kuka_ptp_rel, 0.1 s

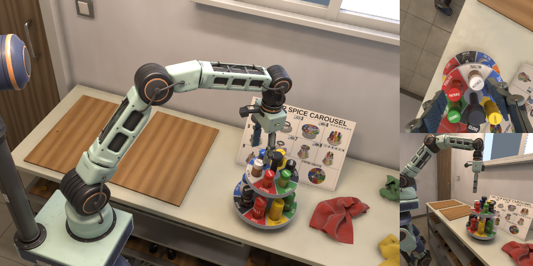R joints 31 34 -29 70 16 80 171, 407 -425 355, 0 0 -100, 76 64 0, 70. Torso joints 407. Base. Camera -572 -481 1302, 70 19 -68, 32 -94 6

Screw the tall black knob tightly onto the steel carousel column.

PTP_REL {A1 -1.42, A2 -2.88, A3 -0.53, A4 3.62, A5 -1.09, A6 -0.90, A7 0.32}
